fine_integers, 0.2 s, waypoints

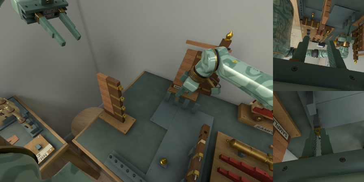R 610 44 86, 3 31 -95, -100 8 -1, 10. L 386 371 357, -5 -70 -71, 100 -7 0, 40. Base. Camera 181 39 486, 62 34 -71, 48 -88 0
61020,4448,8586,-19582,21224,3086,1041,38624,37060,35742,18333,17153,-7491,3974,0,0,0

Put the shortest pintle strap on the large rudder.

60987,4421,9871,-19581,21226,3086,43,38615,37076,35739,18332,17151,-7490,3974,-1,-4,-1
